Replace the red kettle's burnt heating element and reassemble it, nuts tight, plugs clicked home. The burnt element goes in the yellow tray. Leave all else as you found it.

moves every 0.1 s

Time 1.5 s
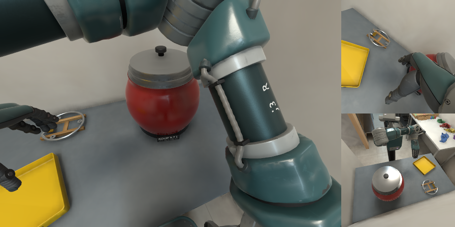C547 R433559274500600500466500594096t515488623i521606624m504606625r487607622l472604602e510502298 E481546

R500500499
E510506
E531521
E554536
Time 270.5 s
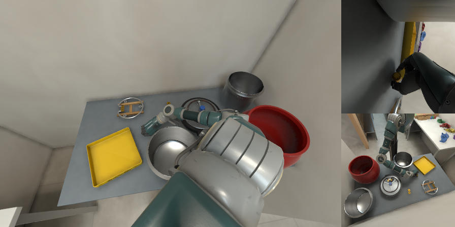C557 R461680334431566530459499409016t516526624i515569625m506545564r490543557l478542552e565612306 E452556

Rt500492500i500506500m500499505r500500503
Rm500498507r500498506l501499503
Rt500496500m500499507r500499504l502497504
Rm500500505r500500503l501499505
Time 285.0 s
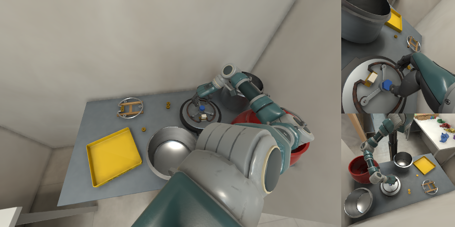C557 R548645359499600500401499489046t515516624i524577625m506578625r490540566l479539560e595595289 E452556

R514514503500504499500
R504511501
hold
R499500499
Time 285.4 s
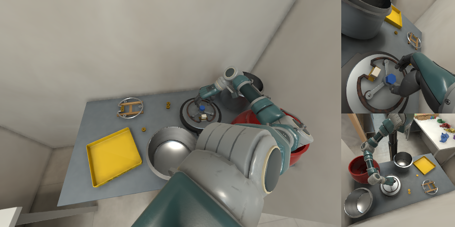C557 R550649360500600500400500491046t515516624i524577625m506578625r490540566l479539560e595596287 E452556

hold
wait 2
R499500500
hold
hold
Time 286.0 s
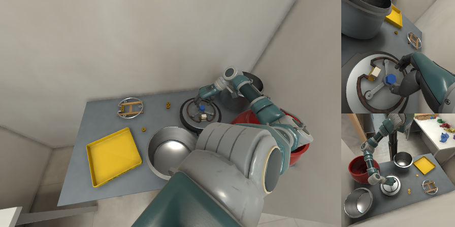C557 R550649360500600500400500491046t515516624i524577625m506578625r490540566l479539560e595596288 E452556

hold
R499507499
R500515500t500505500i500497500m500498500r500500499l500500499
R501519500t500501500i500499500m500499500
R500517500
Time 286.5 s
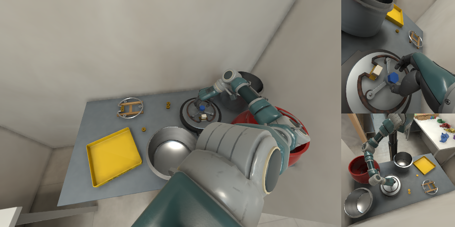C557 R551654360500600500400500491042t515519624i524575625m506576625r490540566l478539559e593597288 E452556

R500511499i500501500l501500500
Rr500500501
hold
Rt500502500i500497500m500498500
Rt500505500i500495500m500495500
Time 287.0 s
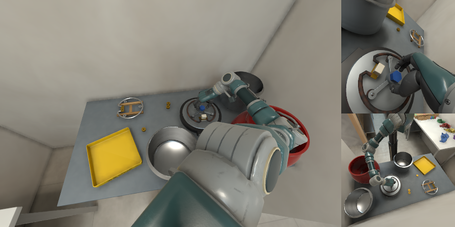C557 R551657360500600500400500491043t515518624i524575625m506576625r490540566l479539559e593598288 E452556

Ri500495500
Rt500504500i500495500m500495500
Rt500503500i500495500m500495500
Rt500503500i500495500
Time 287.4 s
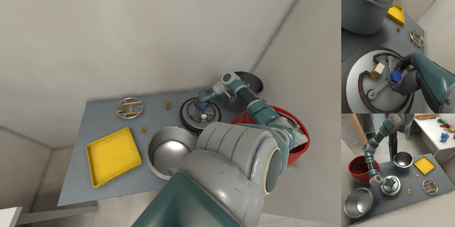C557 R551657360500600500400500491031t515523624i524569625m506570625r490540566l479539559e593598288 E452556

Rt500504500i500498500m500495500
Rt500504500i500501500m500501500
Rt500504500i500501500m500501500
Rt501513497i499491498m500493498r500501498l500500499
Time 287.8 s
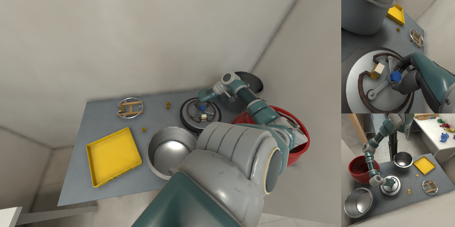C557 R551657360500600500400500491028t515526624i524569626m506569625r490540566l479539559e593598288 E452556

Rt503527490i498483495m500484494r500500497l500500498
Rt504538482i497477492m499478490r500500497l501500497
R499499499r500500497
R499496499t504538482i497478492m499479491r500500497l501501497
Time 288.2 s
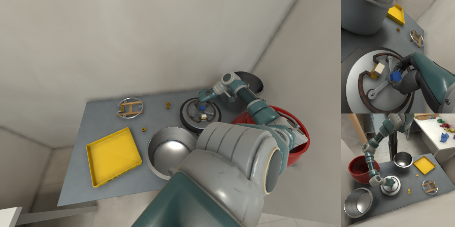C557 R551657360500600500400500491023t515529624i524566625m506567625r490540562l480539556e593598288 E452556

R499493499r500500497
R499491499r500500497l500500498
R499488499m499479490r500500497l500500498
R500489498
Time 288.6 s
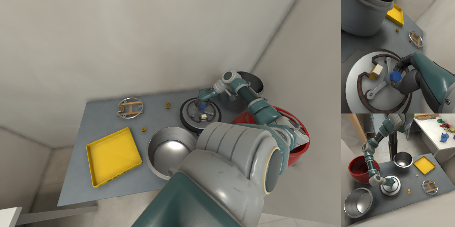C557 R551653360500600500400500491023t515528624i525566625m507567625r491540559l479540553e593597288 E452556

R500493499
R500496500t505538482r499501498l500501499
hold
R499499499
Rr500501499l500501499
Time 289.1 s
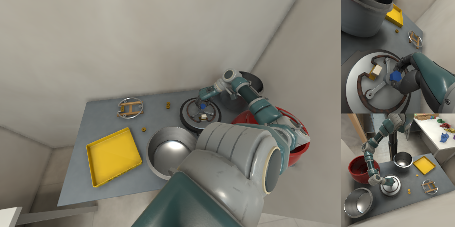C557 R551652360500600500400500491023t515528624i525566625m508567625r490540557l479541552e594597288 E452556

R499500499t505537483i496479493
R500503499t504534485i496480493m498480491r500502499
R500507499t504533486i497481494m498481492
R499509499t504532487i498482494m498482493
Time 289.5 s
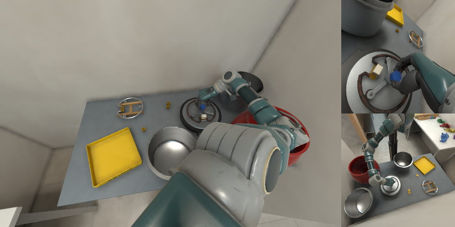C557 R551654360500600500400500491023t516528624i524566626m507566625r490542556l478542551e593597288 E452556

R499508499t503524492i498486496m498487495
R499505499t501509498i499495499m500495499
Rt499500500i499500500m501500500
Rt500499500i500501500m501501500
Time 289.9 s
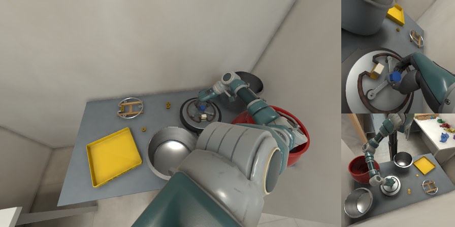C557 R551656360500600500400500491027t515526625i524567626m507567626r490542556l478542551e593598288 E452556

Rt500499500i500502500m500502500
Rt500499499i500503499m500502499
Rt500495499i500505499m500506499r500499501l500499501
Rt500490500i500510500m500510500r500500503l500499504
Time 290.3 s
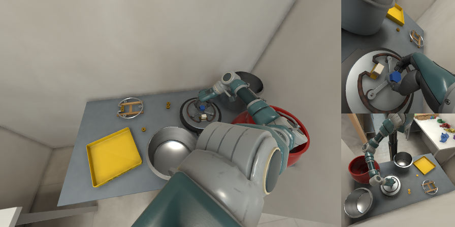C557 R551656360500600500400500491035t515522624i524572625m507572625r490542557l478541552e593598288 E452556

Rm499508500r500499504l500499503
Ri500505500r500499507l501499506
Rl501499504
Rr500499505l501499504
